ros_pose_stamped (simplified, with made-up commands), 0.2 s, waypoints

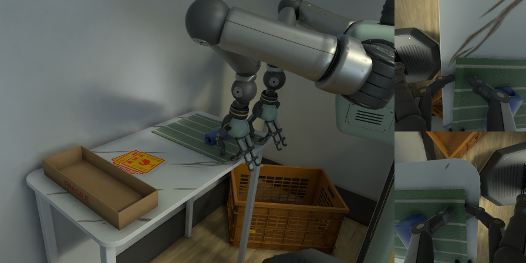R 379 -113 17, 12 -2 -99, -98 16 -12, 21, tips 0 -22 144, 23 101 130, 0 17 144, -23 100 131. L 414 83 17, 12 -2 -99, 98 -18 12, 22, tips 0 22 144, 23 -100 131, 0 -18 144, -23 -99 132. Base. Camera 85 960 516, 42 -81 -41, -87 -48 6
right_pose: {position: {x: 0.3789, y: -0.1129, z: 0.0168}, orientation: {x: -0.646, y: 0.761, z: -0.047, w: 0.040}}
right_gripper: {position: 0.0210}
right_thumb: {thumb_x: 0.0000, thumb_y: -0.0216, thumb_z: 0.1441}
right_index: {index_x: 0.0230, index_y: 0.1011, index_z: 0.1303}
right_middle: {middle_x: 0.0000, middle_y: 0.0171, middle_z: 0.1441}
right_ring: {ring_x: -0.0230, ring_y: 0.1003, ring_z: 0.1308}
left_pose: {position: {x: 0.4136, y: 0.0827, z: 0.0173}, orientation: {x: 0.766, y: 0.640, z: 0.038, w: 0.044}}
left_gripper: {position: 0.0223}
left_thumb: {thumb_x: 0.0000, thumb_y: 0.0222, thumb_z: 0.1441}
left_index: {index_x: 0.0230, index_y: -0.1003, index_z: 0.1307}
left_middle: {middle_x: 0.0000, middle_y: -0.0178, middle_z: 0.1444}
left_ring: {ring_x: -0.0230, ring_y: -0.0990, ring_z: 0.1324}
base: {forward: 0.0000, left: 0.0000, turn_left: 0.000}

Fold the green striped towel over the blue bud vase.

right_pose: {position: {x: 0.3835, y: -0.1144, z: 0.0149}, orientation: {x: -0.646, y: 0.761, z: -0.048, w: 0.042}}
right_gripper: {position: 0.0016}
right_thumb: {thumb_x: 0.0000, thumb_y: -0.0116, thumb_z: 0.1411}
right_index: {index_x: 0.0230, index_y: 0.0951, index_z: 0.1353}
right_middle: {middle_x: 0.0000, middle_y: 0.0052, middle_z: 0.1411}
right_ring: {ring_x: -0.0230, ring_y: 0.0943, ring_z: 0.1358}
left_pose: {position: {x: 0.4177, y: 0.0820, z: 0.0163}, orientation: {x: 0.766, y: 0.641, z: 0.039, w: 0.045}}
left_gripper: {position: 0.0031}
left_thumb: {thumb_x: 0.0000, thumb_y: 0.0132, thumb_z: 0.1411}
left_index: {index_x: 0.0230, index_y: -0.0943, index_z: 0.1357}
left_middle: {middle_x: 0.0000, middle_y: -0.0058, middle_z: 0.1405}
left_ring: {ring_x: -0.0230, ring_y: -0.0930, ring_z: 0.1374}
base: {forward: 0.0000, left: -0.0001, turn_left: 0.000}
